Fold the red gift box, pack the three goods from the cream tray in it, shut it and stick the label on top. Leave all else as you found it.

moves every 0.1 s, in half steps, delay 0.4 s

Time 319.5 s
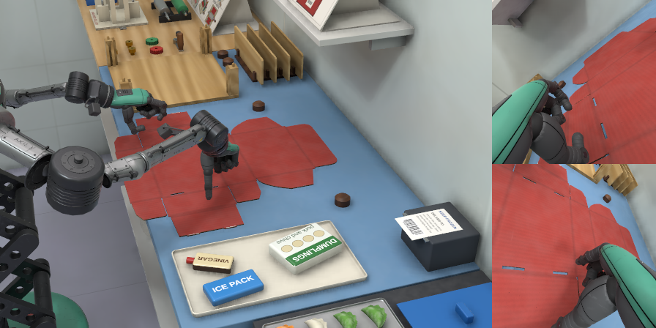C532 R479733605498600498513503599070t515488623i515601625m506544575r490540566l479539559e424675520 L437731666540591513413542473023t516479606i517427608m506457574r490460566l479461560e320718689

R475492549501478499500 L479504470
R474492548501484499500 L478506471
R474494545500490500500e510496527 L476508470
R475500543500494500500e508496526 L476510470
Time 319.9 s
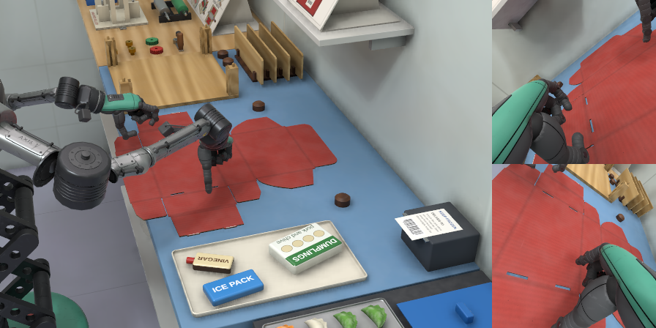C532 R475732611498600499494501600070t515488623i515601625m506544575r490540566l479539559e426676525 L432731659541590513414543473023t516479606i517427608m506457574r490460566l479461560e318719686

R480508536500496500500 L478510471
R484518529 L476512473
R488528522 L478512474
R490536515 L478514474
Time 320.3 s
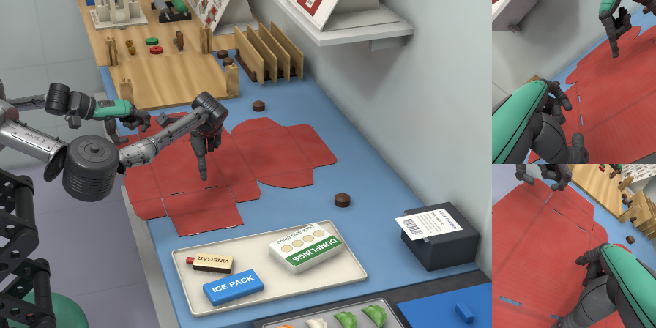C532 R470730621499600499481501598070t515488623i515601625m506544575r490540566l479539559e428677532 L427732652541590513414543473023t516479606i517427608m506457574r490460566l479461560e314720682

R494534508 L482512479
R499528501 L485510484
R500518500
L497500497
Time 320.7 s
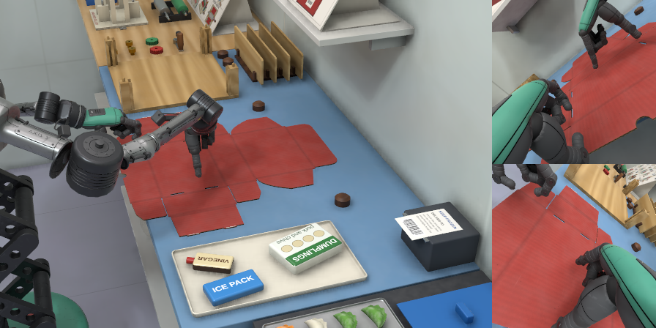C532 R466734628499600499479501598070t515488623i515601625m506544575r490540566l479539559e428678537 L422735646541590513413543474023t516479606i517427608m506457574r490460566l479461560e310720679

Ri500505498
Ri500506498 L500500500
Ri500507497
Ri500507497
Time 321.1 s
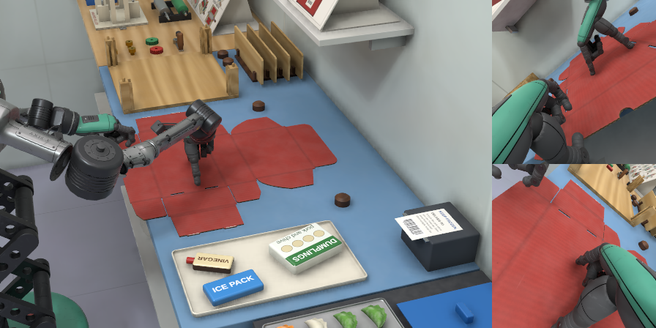C532 R465740629499600499479501598070t515488623i515601625m506544575r490540566l479539559e428681538 L419737643541590513414543474023t516479606i517427608m506457574r490460566l479461560e308720677

Ri500506498
hold
Ri500506498
hold
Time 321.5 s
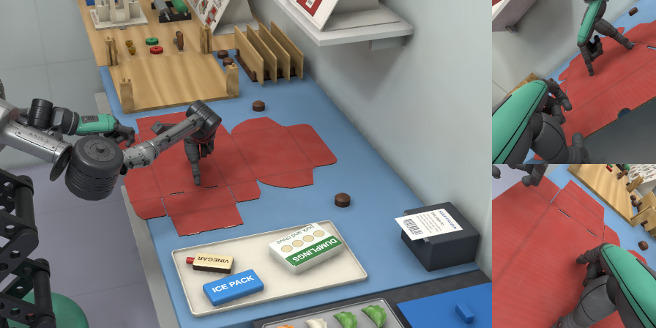C532 R465740629499600499479500598071t515488623i515604624m506544575r490540566l479539559e428681538 L419737643541590513413543474023t516479606i517427608m506457574r490460566l479461560e308720677

R500504500
R500510500i500498501
R499514499i500496501
R499518499t500501500i500495502
